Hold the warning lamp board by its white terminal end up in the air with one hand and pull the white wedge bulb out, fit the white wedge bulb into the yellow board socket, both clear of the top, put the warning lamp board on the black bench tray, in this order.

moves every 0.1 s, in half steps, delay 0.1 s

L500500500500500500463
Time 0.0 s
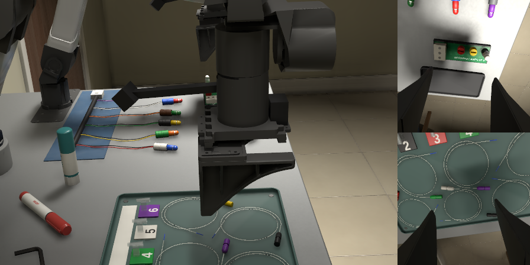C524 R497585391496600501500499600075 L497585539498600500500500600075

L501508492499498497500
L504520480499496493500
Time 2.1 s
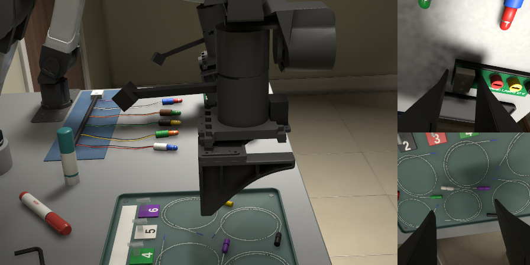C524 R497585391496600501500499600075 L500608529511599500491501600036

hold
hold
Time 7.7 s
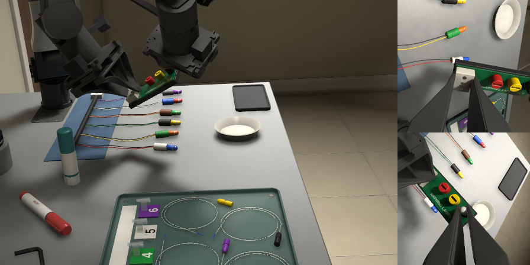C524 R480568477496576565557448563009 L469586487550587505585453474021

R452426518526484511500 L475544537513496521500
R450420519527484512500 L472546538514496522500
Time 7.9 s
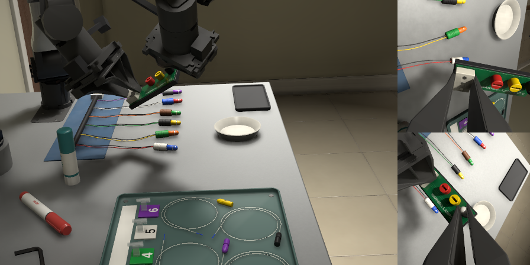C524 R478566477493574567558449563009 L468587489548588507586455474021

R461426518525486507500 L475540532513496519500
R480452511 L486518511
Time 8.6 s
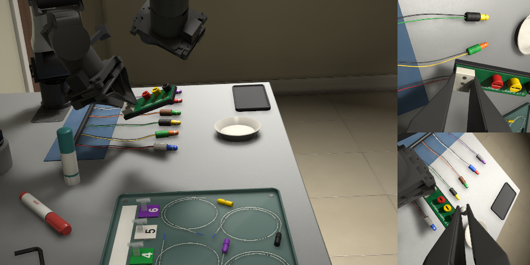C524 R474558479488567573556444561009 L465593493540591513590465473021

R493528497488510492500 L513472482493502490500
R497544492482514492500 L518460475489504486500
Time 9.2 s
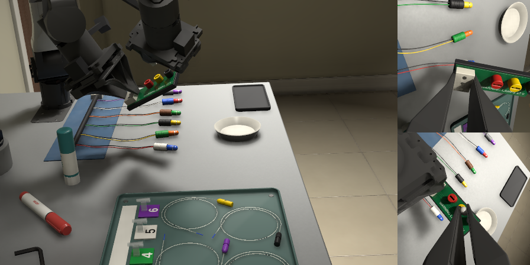C524 R475568478498576565558448563009 L468586488547588505586456474021

hold
hold
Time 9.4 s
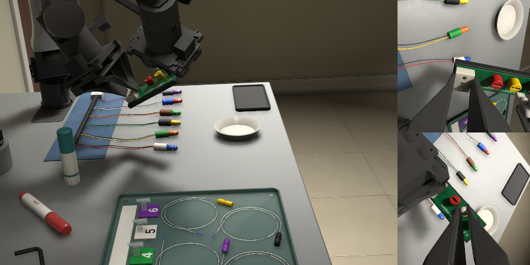C524 R475569478498576565558448563009 L468585487548588505586455474021

R500504500
hold
R502502501498500499500 L503492497500502496500
R503502499 L504494495
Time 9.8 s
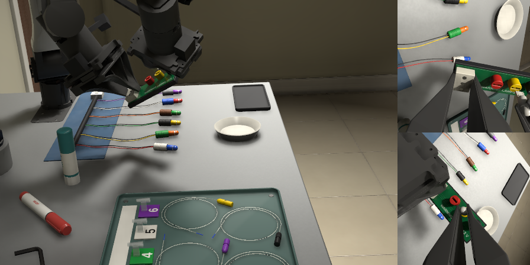C524 R475569478498576565557448563009 L468585487548588505586455474021

R506502496496502498500 L506492496497502497500
L505490498
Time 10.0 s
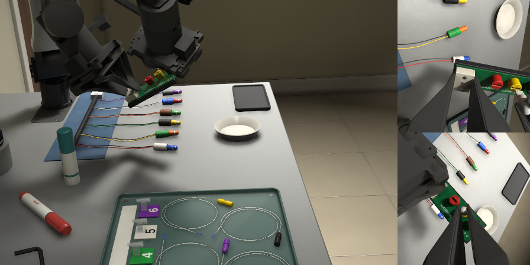C524 R475569478498577564558448563009 L468585487548588504585455474021

L502486496495502496500
R504502500 L501484498
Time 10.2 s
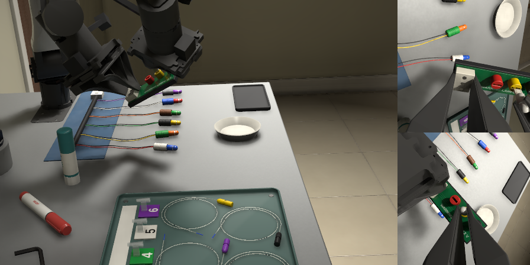C524 R475569478499577564558448563009 L468585487548588504585454474021

R507508499496502498500 L505480498494500493500
R511518494495504498500 L507478494494502493500
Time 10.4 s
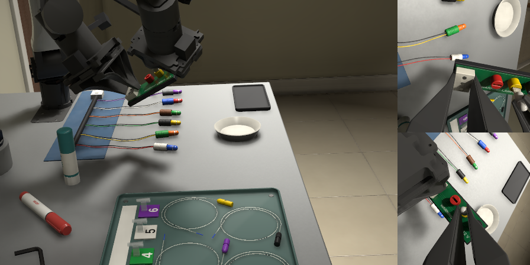C524 R475569478499577564558448563009 L468584487549587503585454474021

R517530490488506497500 L509478491495502491500
R523540488485508495500 L508476488496500489500
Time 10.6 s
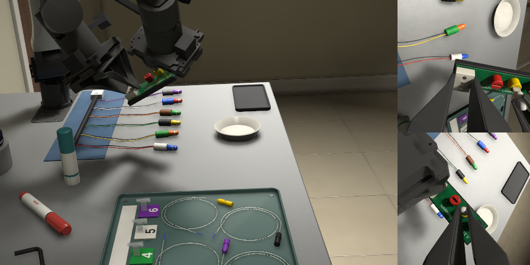C524 R476569478500577564558448563009 L468584486549587502585454474021

R523540488 L510476487
R523540488
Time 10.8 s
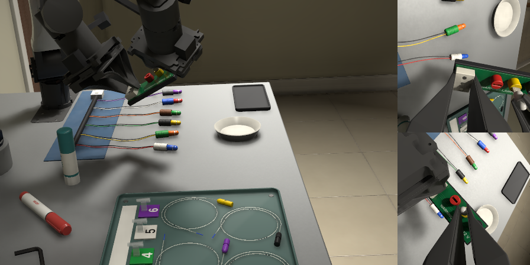C524 R476569477500577563558448563009 L468584486549587503585454475021

L509476489496502489500
hold
R524542486485508495500 L510474487
R535558481480512496500 L511464481494504484500
R547574473474514495500 L513454475487506479500
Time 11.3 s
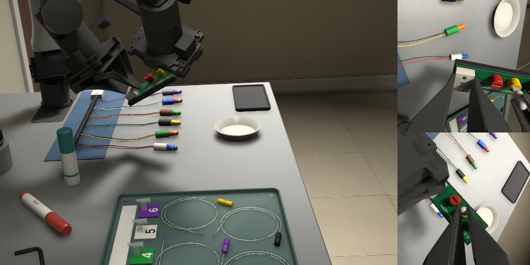C524 R476570477500578563558449563009 L468584486549587503585454474021

R551582468477514492500 L517446472481510478500
R555588465480512491500 L517442471475512478500
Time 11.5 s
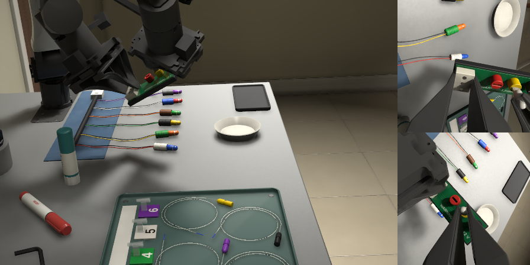C524 R476570477500577563557448564009 L468584486549587502585454474021

R555588465475516493500 L518438469480508476500
R557586466461522494500 L520438470491500472500
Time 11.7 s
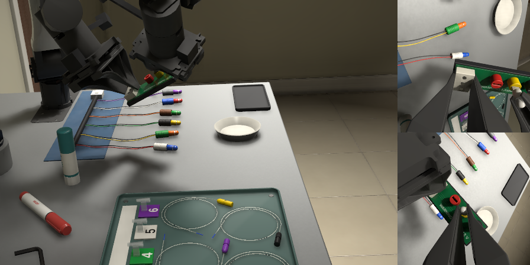C524 R476570477498576565557447563009 L468584486548588499584453473021

R557584466452528494500 L520440470499494469500
R557586464450528493500 L520442470500494470500
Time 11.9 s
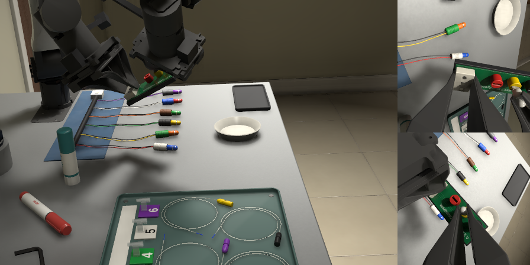C524 R476570478498578563559451564009 L468584486550587504584453474021

R558588462461522489500 L521444468490502474500
R557586464475514487500 L522442470479510478500
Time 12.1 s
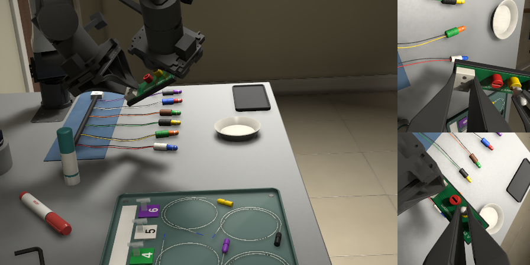C524 R476570477498580560561454564009 L468584486550586506584453474021

R557586464483510484500 L522442470472514479500
R557586466484510482500 L522438470470514478500
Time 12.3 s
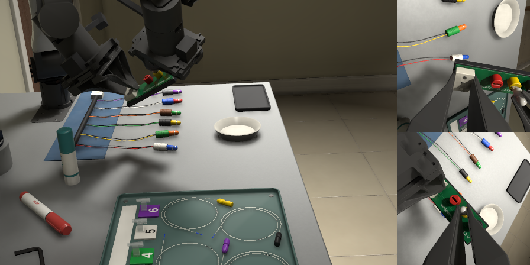C524 R476571477497577563559450564009 L468585486548587502585454474021

R557584466474516484500 L524436471478508475500
R558582467461524489500 L526436470491500470500
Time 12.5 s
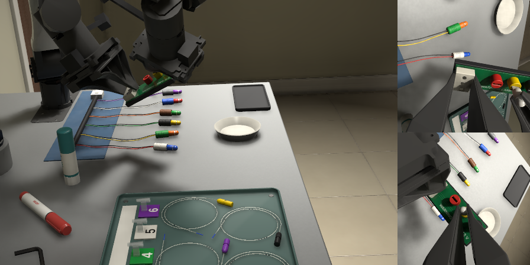C524 R476571477497575566557447563009 L467585486548588499585454473021

R559582465451528491500 L525440469499496469500
R559584465449528492500 L525442469500494470500
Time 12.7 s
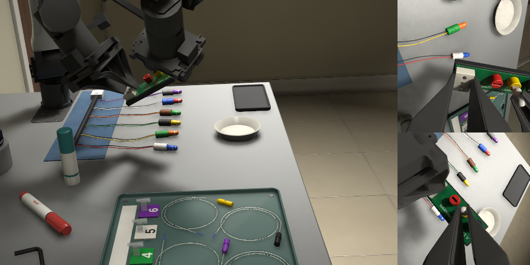C524 R476570478497578563560451563009 L468584486550587503584453473021

R557586464461522489500 L523444469490500474500
R556586463474514484500 L522442470479508478500
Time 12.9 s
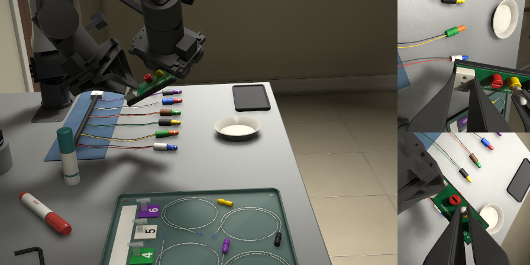C524 R476571477498580560561454564009 L468584486550586506584453474021

R555586465484510482500 L522440470472514479500
R555584465484510482500 L523438473470514478500
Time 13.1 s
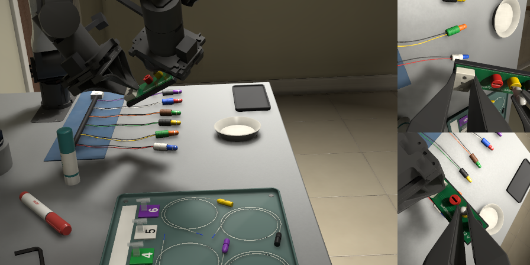C524 R476571477498577563559450564009 L468584486548588502585454474021

R557582466473516486500 L524438471479508473500
R555582465460522491500 L524440471491500470500
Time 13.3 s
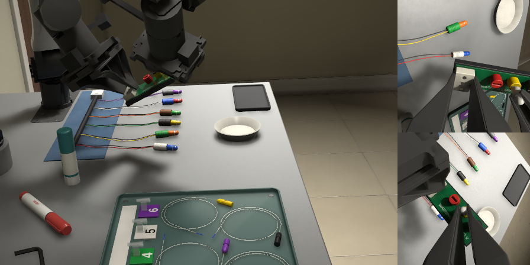C524 R476571477498575566557447563009 L468584486548588498584454473021

R557580466453526492500 L524440471500494470500
R555580465451528491500 L524444471502494470500
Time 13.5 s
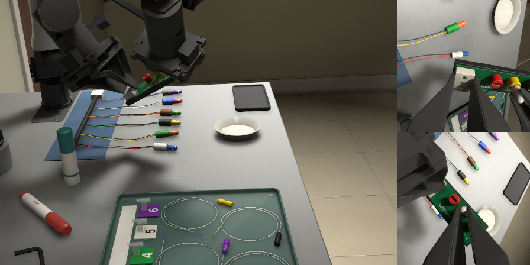C524 R476571478498578562559451564009 L468584486550587503584453474021

R556582463463522490500 L522446470492500474500
R553582464474516489500 L521446472482508477500
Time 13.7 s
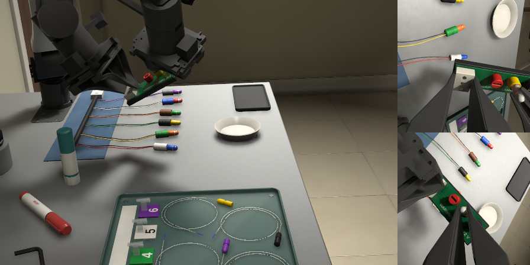C524 R477571477499580560560453564009 L468584486550586505584452474021

L520446474481510478500
R552580466473516488500
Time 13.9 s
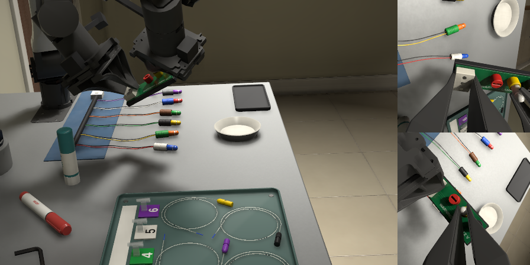C524 R477571477498579562559451564009 L468584486549587503584453473021

hold
hold
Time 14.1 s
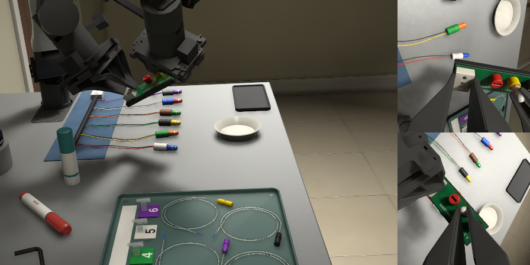C524 R476571477498578562559451564009 L468584486549587503584453473021

R543558477480514491500 L520454480488504477500
R530536487488508492500 L519466487491502481500
R515514496495504496500 L513480495495502487500
R501492503503500499500 L509494504499500493500
R490478507507496499500 L505504509502500496500
R485466509511494500500 L501512513504500500500
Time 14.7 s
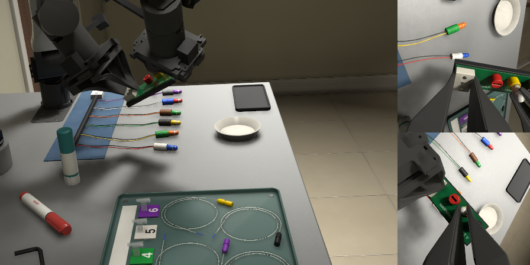C524 R476571478497578562559451564009 L468584486549587504584453474021

R485464509 L498512514504500502500
hold
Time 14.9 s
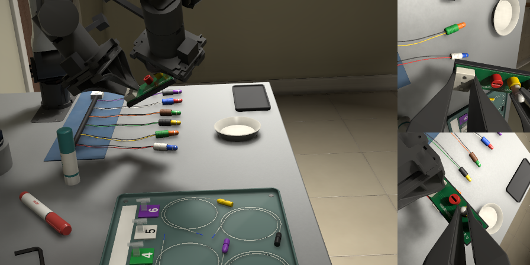C524 R475570478497578562559451564009 L468585486550586503584452474021

hold
L497514512
